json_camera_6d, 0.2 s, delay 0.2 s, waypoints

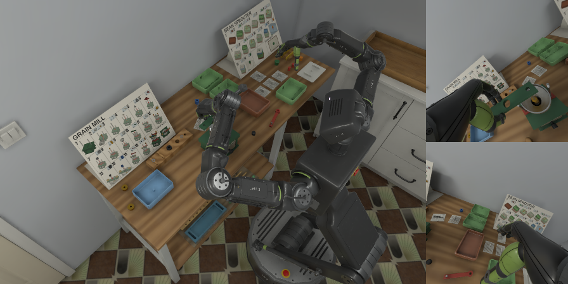R 339 -368 1458, -18 69 70, -62 -63 47, 96, tips 15 -12 123, 21 106 124, 4 106 125, -13 107 122, -28 104 102. L -11 -92 1284, 1 58 82, 75 54 -39, 23, tips 16 -28 124, 24 -66 125, 7 -66 125, -11 -43 56, -22 -42 51. Base. Camera 1287, -1 -59 -81
{"right": {"position": [0.339, -0.368, 1.458], "rotation": [-0.766, 0.343, -0.544, -0.616, -0.633, 0.469], "gripper": 0.096, "thumb": [0.015, -0.012, 0.123], "index": [0.021, 0.106, 0.124], "middle": [0.004, 0.106, 0.125], "ring": [-0.013, 0.107, 0.122], "little": [-0.028, 0.104, 0.102]}, "left": {"position": [-0.011, -0.092, 1.284], "rotation": [0.665, -0.615, 0.425, 0.747, 0.539, -0.389], "gripper": 0.023, "thumb": [0.016, -0.028, 0.124], "index": [0.024, -0.066, 0.125], "middle": [0.007, -0.066, 0.125], "ring": [-0.011, -0.043, 0.056], "little": [-0.022, -0.042, 0.051]}, "base": [0.000, 0.000, 0.000]}

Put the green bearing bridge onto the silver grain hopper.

{"right": {"position": [0.339, -0.369, 1.459], "rotation": [-0.763, 0.346, -0.547, -0.620, -0.633, 0.464], "gripper": 0.096, "thumb": [0.015, -0.012, 0.123], "index": [0.021, 0.106, 0.124], "middle": [0.004, 0.106, 0.125], "ring": [-0.013, 0.107, 0.122], "little": [-0.028, 0.104, 0.102]}, "left": {"position": [0.010, -0.122, 1.339], "rotation": [0.668, -0.611, 0.426, 0.744, 0.541, -0.391], "gripper": 0.008, "thumb": [0.017, -0.048, 0.118], "index": [0.022, -0.057, 0.122], "middle": [0.006, -0.056, 0.122], "ring": [-0.010, -0.042, 0.057], "little": [-0.021, -0.042, 0.052]}, "base": [0.000, 0.000, 0.000]}
